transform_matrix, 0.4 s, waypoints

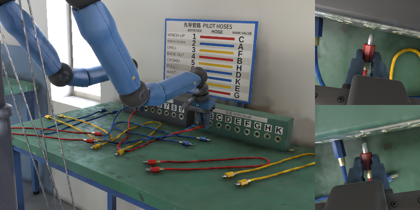R 650 -293 58, 34 0 -94, -1 -100 0, 17. L 648 67 57, 31 0 -95, 0 -100 0, 17. Base. Camera -580 -989 495, 77 59 -25, 61 -79 2
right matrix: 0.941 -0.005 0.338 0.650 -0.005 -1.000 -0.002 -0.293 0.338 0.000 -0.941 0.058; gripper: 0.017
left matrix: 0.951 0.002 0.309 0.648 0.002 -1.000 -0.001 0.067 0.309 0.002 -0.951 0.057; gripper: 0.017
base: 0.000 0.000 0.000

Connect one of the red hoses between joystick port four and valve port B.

right matrix: 0.941 -0.004 0.338 0.652 -0.004 -1.000 -0.001 -0.292 0.338 0.000 -0.941 0.058; gripper: 0.000
left matrix: 0.951 -0.003 0.308 0.650 -0.002 -1.000 -0.002 0.068 0.308 0.001 -0.951 0.056; gripper: 0.000
